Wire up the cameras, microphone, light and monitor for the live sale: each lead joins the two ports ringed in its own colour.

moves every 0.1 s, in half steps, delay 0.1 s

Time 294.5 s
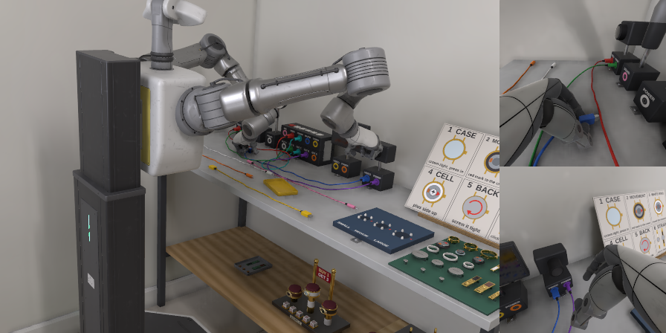C519 R602631669506581558599500489022t515524622i517577624m507547580r489544571e572548567 L513666776536581546579500438000t518460622i519438624m507453578r489456569e467565763

L497490501t500493498i501508497m500500497r500500497
L498482499t500496499i500505498m500500497r500500497
L496476499m500500497r500500497
L496472499t500495498m500500497r500499497
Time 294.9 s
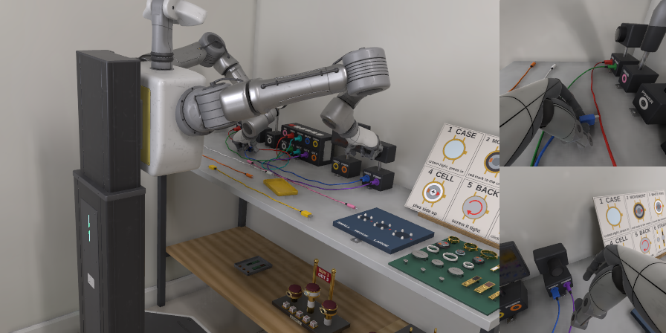C519 R602631669506581558599500489022t515524622i517577624m507547580r489544571e572548567 L513663776536581546579500438000t518461622i519438624m507453574r489456566e466563763

L498470499m500500497r500499497e497478497
L498476499
Lm500499498r500499498
L497496501
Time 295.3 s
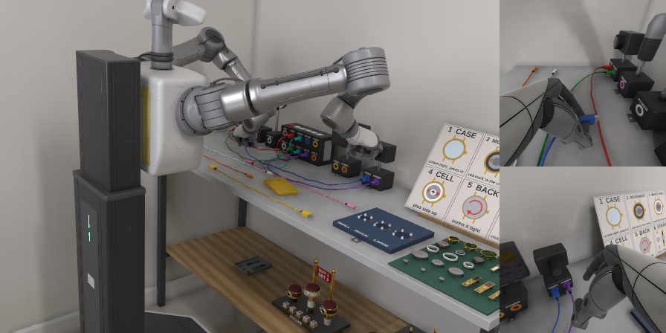C519 R602631669506581558599500489022t515524622i517577624m507547580r489544571e572548567 L513659775536581546579500438000t518461622i519438624m507453571r489455562e465559763

hold
hold
hold
L498512499
L498526499
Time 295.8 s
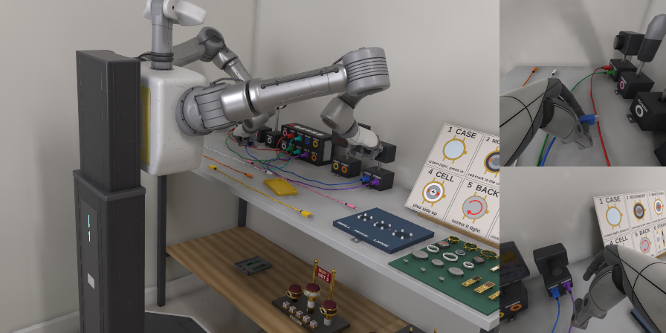C519 R602631669506581558599500489022t515524622i517577624m507547580r489544571e572548567 L513659776536581546579500438000t518461622i519438624m507452570r489454562e465560763

L498532499
L497528501
L498516499
hold
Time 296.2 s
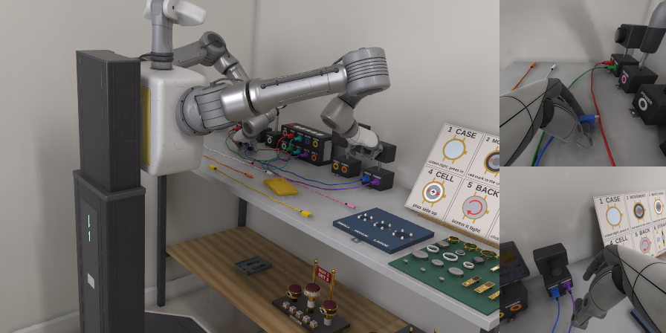C519 R602631669506581558599500489022t515524622i517577624m507547580r489544571e572548567 L513666776536581546579500438000t518461622i519438624m507452570r489454562e467564763

hold
hold
Lt500497499i500503499
L497498501500498500500t500500501i500501500
Lt500501500i500499500
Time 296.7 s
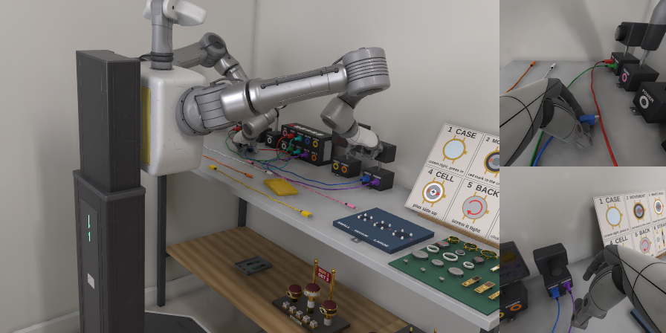C519 R602631669506581558599500489022t515524622i517577624m507547580r489544571e572548567 L513666776536581546579500438000t518461622i519438624m507452570r489454562e467564763

hold
Lt500501499i500499499
Li500499500
Lt499505500i499495500m500500501
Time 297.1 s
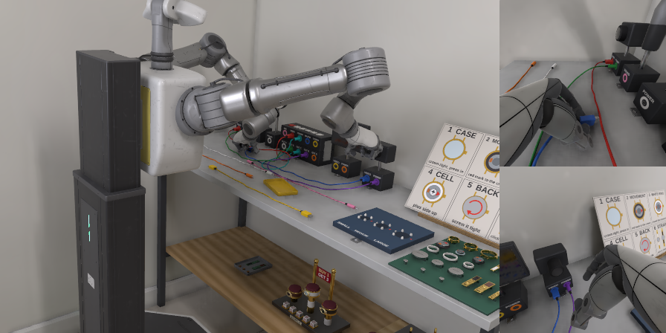C519 R602631669506581558599500489022t515524622i517577624m507547580r489544571e572548567 L513665776536581546579500439002t517463622i519436624m507452570r489454562e467564763

Lt499508500i499492500m500501505r500501505
Lt499510500i499490499m500500506r500501506
Lt498511500i499490499m500500506r500501506
Li499492500m500500505r500501505
